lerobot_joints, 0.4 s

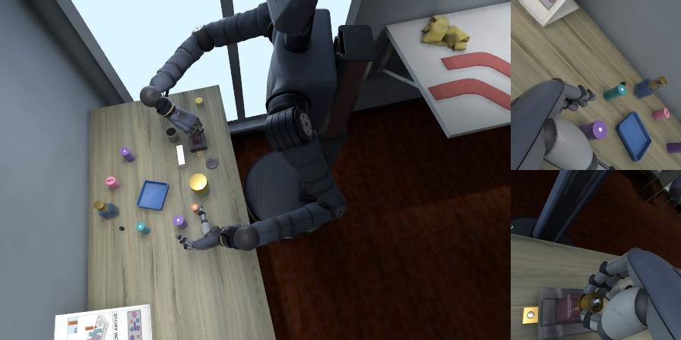R joints 67 9 -79 75 103 -98 -99, 425 24 93, 0 0 -100, -97 25 0, 17, tips 15 30 124, 24 61 125, 6 63 125, -10 40 61, -21 40 55. L joints -33 19 48 126 72 -58 61, 373 417 147, 64 -70 -32, -58 -71 40, 96, tips 15 12 123, 21 -106 124, 4 -106 125, -13 -107 122, -28 -104 102. Torso joints 717. Base. Camera 120 673 1107, 5 -43 -90, -100 -4 -3
{"right_j1.pos": 67.4, "right_j2.pos": 8.9, "right_j3.pos": -79.4, "right_j4.pos": 74.5, "right_j5.pos": 103.2, "right_j6.pos": -97.6, "right_j7.pos": -99.3, "right_grip.pos": 18, "right_thumb_x.pos": 15.4, "right_thumb_y.pos": 30.3, "right_thumb_z.pos": 124.0, "right_index_x.pos": 24.3, "right_index_y.pos": 61.2, "right_index_z.pos": 125.0, "right_middle_x.pos": 6.5, "right_middle_y.pos": 63.1, "right_middle_z.pos": 125.2, "right_ring_x.pos": -9.6, "right_ring_y.pos": 40.4, "right_ring_z.pos": 61.4, "right_little_x.pos": -20.9, "right_little_y.pos": 40.5, "right_little_z.pos": 55.2, "left_j1.pos": -32.8, "left_j2.pos": 18.6, "left_j3.pos": 48.0, "left_j4.pos": 125.5, "left_j5.pos": 71.9, "left_j6.pos": -58.4, "left_j7.pos": 60.9, "left_grip.pos": 100, "left_thumb_x.pos": 15.0, "left_thumb_y.pos": 12.0, "left_thumb_z.pos": 123.1, "left_index_x.pos": 21.1, "left_index_y.pos": -105.6, "left_index_z.pos": 124.2, "left_middle_x.pos": 4.0, "left_middle_y.pos": -106.2, "left_middle_z.pos": 125.3, "left_ring_x.pos": -12.6, "left_ring_y.pos": -106.9, "left_ring_z.pos": 121.5, "left_little_x.pos": -28.1, "left_little_y.pos": -104.4, "left_little_z.pos": 102.2, "t1.pos": 716.7, "forward.pos": 0.0, "left.pos": 0.0, "turn_left.pos": 0.0}

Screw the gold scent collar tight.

{"right_j1.pos": 64.1, "right_j2.pos": 17.0, "right_j3.pos": -76.3, "right_j4.pos": 84.6, "right_j5.pos": 100.7, "right_j6.pos": -83.4, "right_j7.pos": -76.1, "right_grip.pos": 2, "right_thumb_x.pos": 16.4, "right_thumb_y.pos": 45.4, "right_thumb_z.pos": 119.4, "right_index_x.pos": 22.3, "right_index_y.pos": 52.5, "right_index_z.pos": 122.2, "right_middle_x.pos": 6.2, "right_middle_y.pos": 54.2, "right_middle_z.pos": 122.1, "right_ring_x.pos": -9.5, "right_ring_y.pos": 40.9, "right_ring_z.pos": 58.1, "right_little_x.pos": -20.9, "right_little_y.pos": 40.6, "right_little_z.pos": 52.6, "left_j1.pos": -32.8, "left_j2.pos": 18.5, "left_j3.pos": 48.0, "left_j4.pos": 125.5, "left_j5.pos": 71.9, "left_j6.pos": -58.4, "left_j7.pos": 60.8, "left_grip.pos": 100, "left_thumb_x.pos": 15.0, "left_thumb_y.pos": 12.0, "left_thumb_z.pos": 123.1, "left_index_x.pos": 21.1, "left_index_y.pos": -105.6, "left_index_z.pos": 124.2, "left_middle_x.pos": 4.0, "left_middle_y.pos": -106.2, "left_middle_z.pos": 125.3, "left_ring_x.pos": -12.6, "left_ring_y.pos": -106.9, "left_ring_z.pos": 121.5, "left_little_x.pos": -28.1, "left_little_y.pos": -104.4, "left_little_z.pos": 102.2, "t1.pos": 717.0, "forward.pos": 0.0, "left.pos": 0.0, "turn_left.pos": 0.0}
